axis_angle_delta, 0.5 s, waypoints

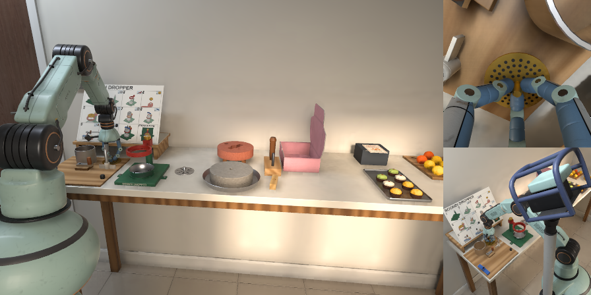R 540 205 26, 1 0 -100, 97 25 1, 9, tips 0 -13 147, 12 7 147, -9 5 147. Base. Camera -555 -659 525, 91 26 -33, 28 -96 0

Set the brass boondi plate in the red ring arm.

position: -0.1 0.0 2.3; rotation: -0.08 0.13 -0.99 0.6; gripper: 1.4; thumb: 0.0 2.3 -1.3; index: -2.6 -1.6 -2.0; middle: 2.4 -1.4 -1.9
base: 0.0 0.0 0.0
